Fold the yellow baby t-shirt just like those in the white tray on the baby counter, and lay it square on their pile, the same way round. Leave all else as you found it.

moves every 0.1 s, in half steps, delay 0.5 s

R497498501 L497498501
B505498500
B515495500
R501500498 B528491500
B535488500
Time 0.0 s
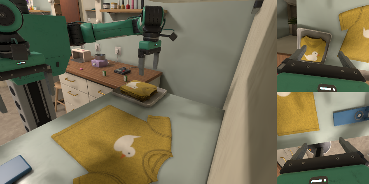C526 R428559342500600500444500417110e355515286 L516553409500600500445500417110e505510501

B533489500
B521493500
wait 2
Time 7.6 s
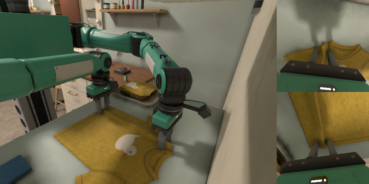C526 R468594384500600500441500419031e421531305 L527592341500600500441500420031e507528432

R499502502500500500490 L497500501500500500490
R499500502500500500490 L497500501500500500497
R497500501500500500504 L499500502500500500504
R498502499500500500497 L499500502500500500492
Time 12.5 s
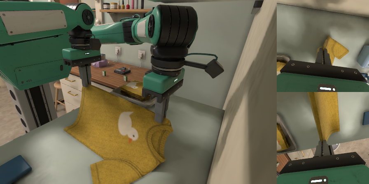C526 R458558372499600500441500419003e408511294 L518560329499600502441501419004e497513418

L496498500
hold
hold
hold
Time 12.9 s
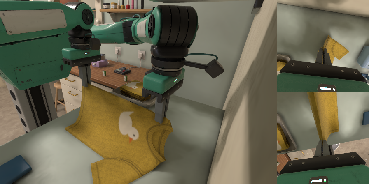C526 R458558372499600500441500419003e407511294 L518560329499600502441501419004e497512418

hold
R499498502
hold
hold
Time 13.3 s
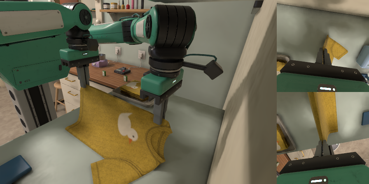C526 R457558371500600500441500419003e407511293 L518560328500600502441502420004e498512418

hold
hold
hold
hold
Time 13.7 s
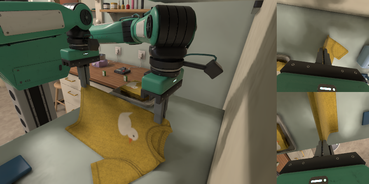C526 R457558371500600500441500419003e408511294 L518560329500600502441502419004e498513419

hold
hold
hold
hold
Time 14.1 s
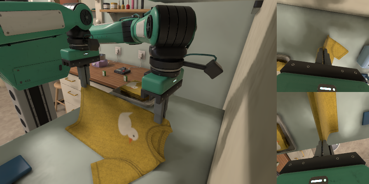C526 R457558371500600500441500419003e408511294 L518560329500600502441502419004e498513419

R499498502
R502504505 L502500505
R505510509497500501500 L506504511497500501500
R505514513 L509508515495500502500
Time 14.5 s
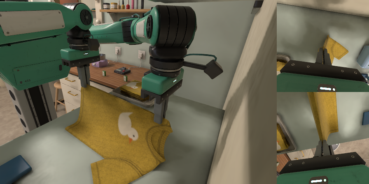C526 R457558371499600500441500419003e408511294 L518560329500600502441502419004e498513419

R508516517497500501500 L511508516492500503500
R510518517495500502500 L512510518492500503500
R512520518 L512512518492500503500
R513524521495500502500 L514516522494500504500
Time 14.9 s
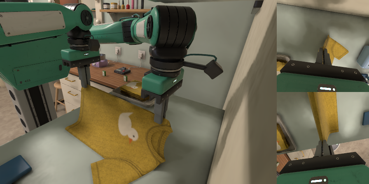C526 R458559371499600500441500419003e408512294 L518560329500600502441501419004e498513419

R514524524495500502500 L514518524494500504500
R514524524494500504500 L514520524494500504500
R515524526494500504500 L514522524495500502500
R515524526494500504500 L512522523495500502500
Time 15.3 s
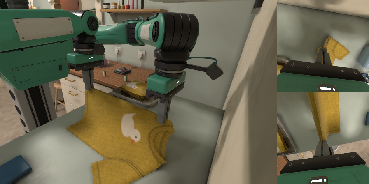C526 R460562374498600498441497419003e412513297 L520563331498600498441497419004e501515424

R515524526494500504500 L514522524494500504500
R515524524494500504500 L514522524e510512522
R515524524495500502500 L513522521497500503500
R513522521497500503500 L511520520497500503500
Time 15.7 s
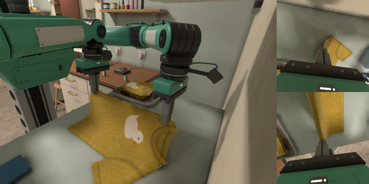C526 R463568379496600494441492420003e418514302 L524567336495600493441491420004e505518431

R511520520497500503500 L510518517497500503500
R510518517 L509516515497500503500
R509516515497500501500 L507512514
R506514511497500501500 L505510513497500501500
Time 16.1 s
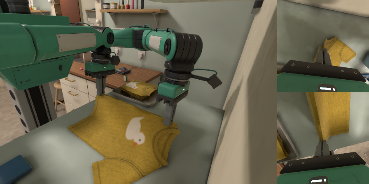C526 R467574384493599489442487420003e424516309 L528573341493599490441488420004e508522437

R504510511497500501500 L502510510497500501500
R501506507
hold
hold
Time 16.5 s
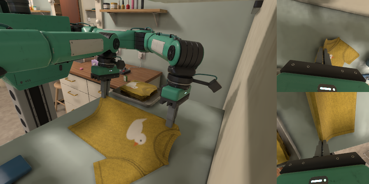C526 R470578388491599487442484420003e428518314 L530577344491599487442484420004e510524441

hold
hold
hold
L498498499
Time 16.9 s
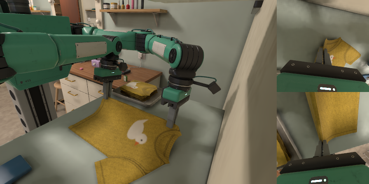C526 R471580389491599486442483420003e430519317 L531579346490599486442483421004e511526444

hold
hold
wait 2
R499502502497500501500 L499502502497500501500
R502506505 L502506505
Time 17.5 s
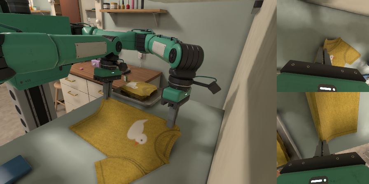C526 R471580389491599486442483420003e430519317 L531578346490599486442483421004e511526443

R503510508497500503500 L503510508495500502500
R504512511496500505500 L504510511495500502500
R505514513494500504500 L505512513494500504500
R507514514494500504500 L507514514494500504500
R509516515495500502500 L509516515494500504500
R511516516495500502500 L511516516495500502500
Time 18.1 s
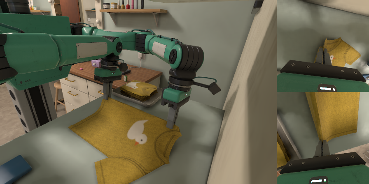C526 R471581390490598485442482421003e431519318 L531579346490598485442482421004e511527444

R510516517495500502500 L510514517495500502500
R510514517494500504500 L510514517497500503500
R508514517 L510514517497500503500
R508514517497500501500 L508514517497500503500
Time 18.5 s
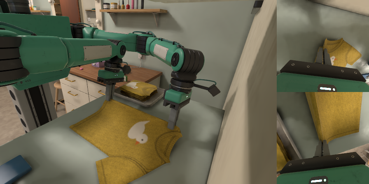C526 R473584392488598482442478421003e434521323 L533582348488598482442478421004e513530448

R507514514 L507512514
R505512513497500501500 L506510511497500501500
R505508509 L505508509
R504506506 L503506508
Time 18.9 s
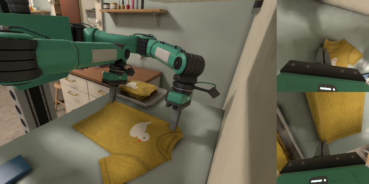C526 R476588396485596478443473422003e437522329 L536586352485596478443474422004e514533453

R500502504 L500502504
hold
hold
hold
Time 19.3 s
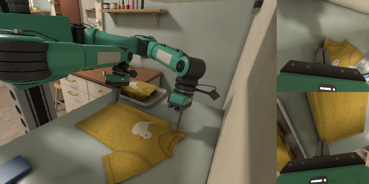C526 R478591399484596476443471423003e439524333 L538589355484596476443472423004e514535456

hold
hold
R498500499
hold
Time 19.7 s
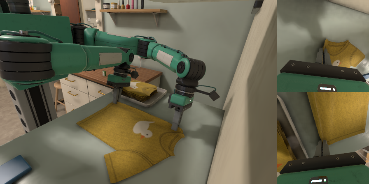C526 R479592400484596476443471423003e440525335 L539590356484596476443471423004e514536457

hold
R496498498
hold
R498498499500500500510 L498498499500500500510
R501496503500500500509 L499496502500500500508
R502492505500500500511 L502492505500500500516
R503490508 L504490511e500492504
R502490510500500500508 L504490511500500500515
R503490508 L503488508
R502488505500500500503 L502488505500500500504
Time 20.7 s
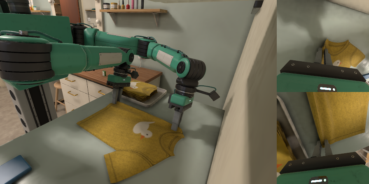C526 R479592400484596476443471423013e440525335 L539590356484596476443471423014e514536457

R502480505503500497500 L502478505503500497500
R501470507507500494504 L501468507507500494504
R497458501510500493500 L497458501510500493500
R492454494511500494503 L494454495511500494500
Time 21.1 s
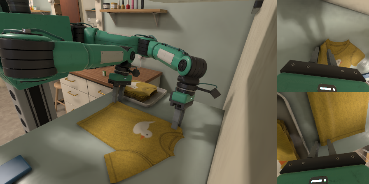C526 R480591402484596476443471423029e441524336 L540589358484596476443471423028e515534458

R488462484510500493500 L487462485510500493500
R484474477509500495504 L481474478508500492507
R480480471509500495500 L476480474510500493500
R474482464510500493500 L471480467510500493500
